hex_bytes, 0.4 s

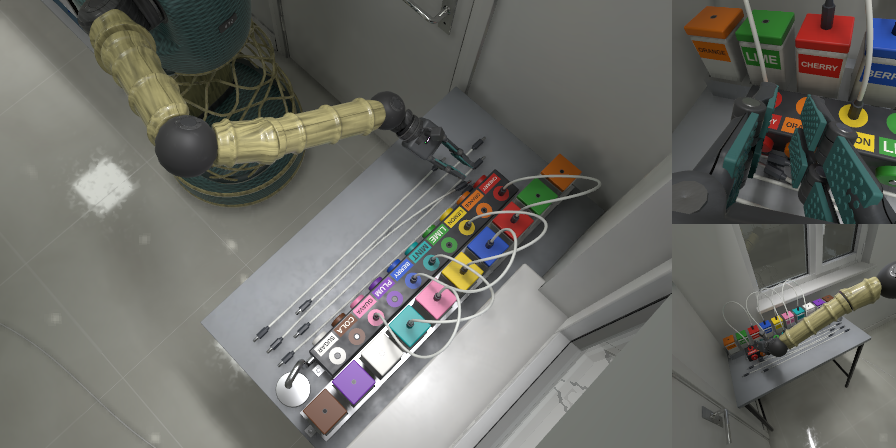R 259 1457 627, 77 51 -38, -58 32 -75, 22. Base. Camera 1630, -2 95 32, 100 2 0

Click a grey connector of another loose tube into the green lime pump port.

6A27D378060B427A5BCCE800800800
